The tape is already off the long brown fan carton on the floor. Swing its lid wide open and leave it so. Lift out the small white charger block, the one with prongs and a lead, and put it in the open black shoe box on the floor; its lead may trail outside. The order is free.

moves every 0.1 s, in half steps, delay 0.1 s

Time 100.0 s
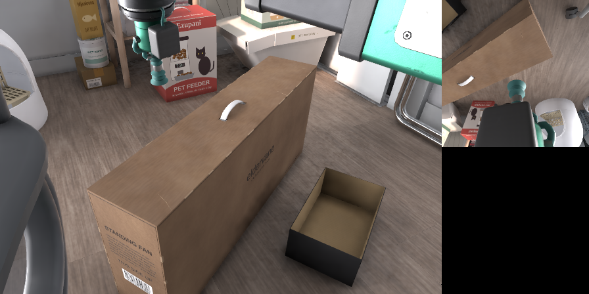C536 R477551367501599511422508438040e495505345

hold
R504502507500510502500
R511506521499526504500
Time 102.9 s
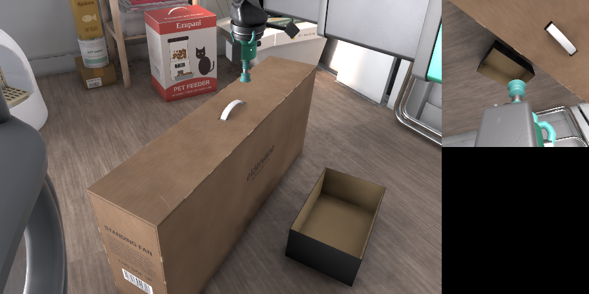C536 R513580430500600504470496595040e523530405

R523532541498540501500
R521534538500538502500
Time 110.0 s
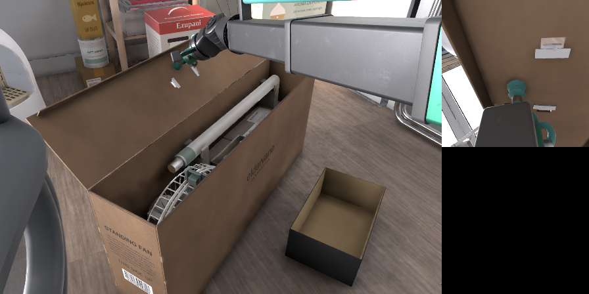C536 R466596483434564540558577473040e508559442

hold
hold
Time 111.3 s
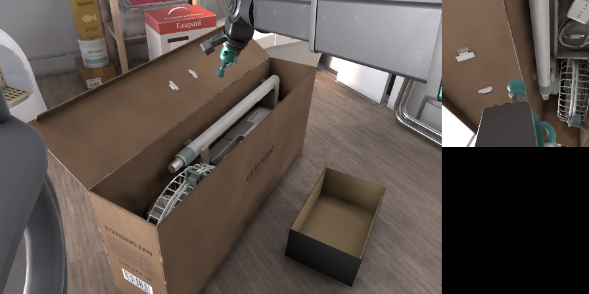C536 R506598468476596515582528451040e525546438

R577574482480502466500
R559590488480502466500
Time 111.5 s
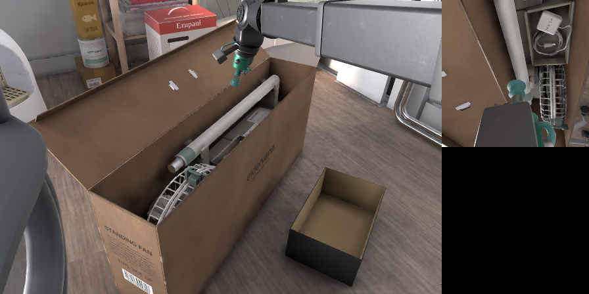C536 R514607466488599507585514449040e527552439

R545598493481502469500
R532604496488502481500
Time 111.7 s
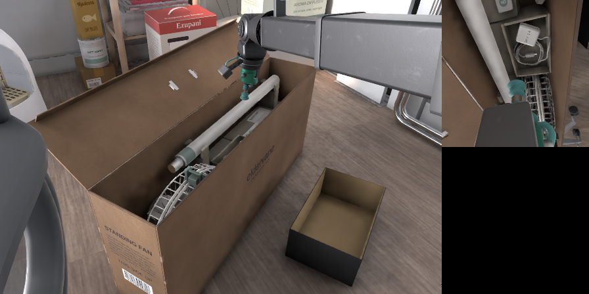C536 R518618466499600501585502448040e526561442

R521608497496500493500
R511590499
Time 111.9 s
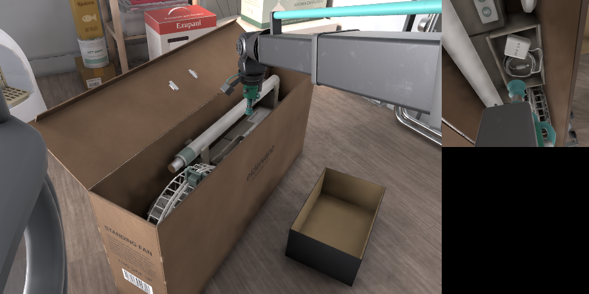C536 R519627466500600500585500448040e527571443

R504570499
R500536500
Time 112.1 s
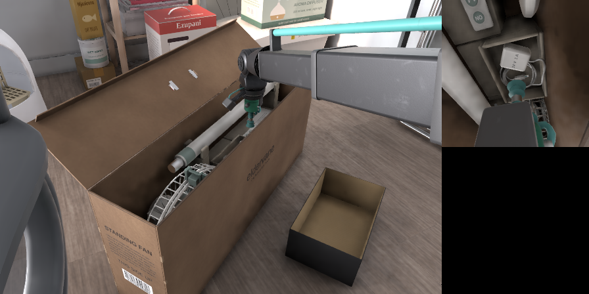C536 R520635465500600500585500448040e527578443

hold
hold
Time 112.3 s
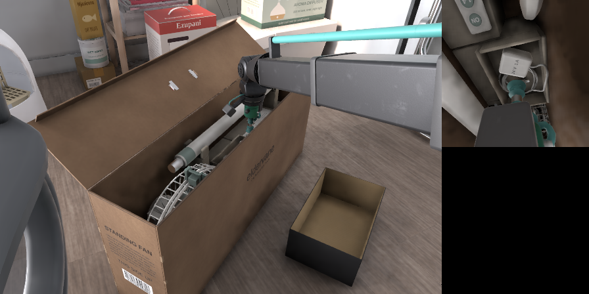C536 R520636465500600500585500448040e527580443

R500498500
R500504500500500500460
R501534502
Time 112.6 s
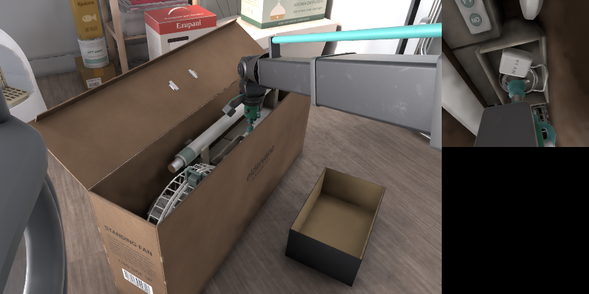C536 R520637465500600500585500448040e527580443

R503564505
R503562505
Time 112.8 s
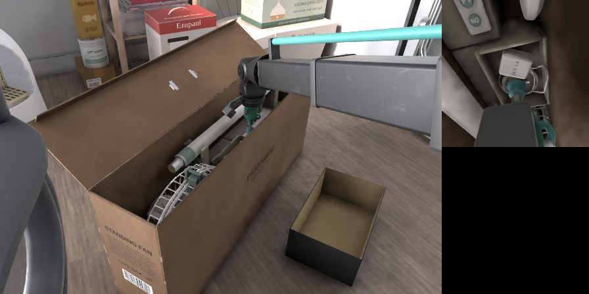C536 R520643466500600500585500448000e528586444

R500534502
R500514498
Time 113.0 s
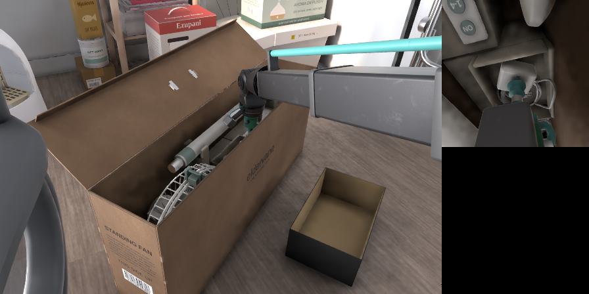C536 R520647466500600500585500448000e528590444

hold
hold
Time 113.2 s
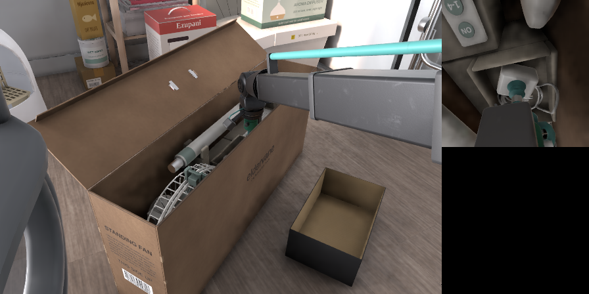C536 R520647466500600501585500448000e528590444

R500490500
R500470500
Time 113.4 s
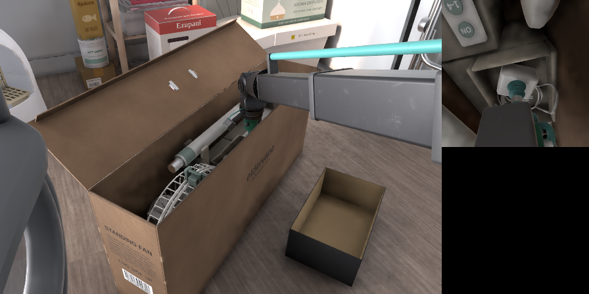C536 R520647466500600500585500448000e528589444

R500446500
R500428500500502500500
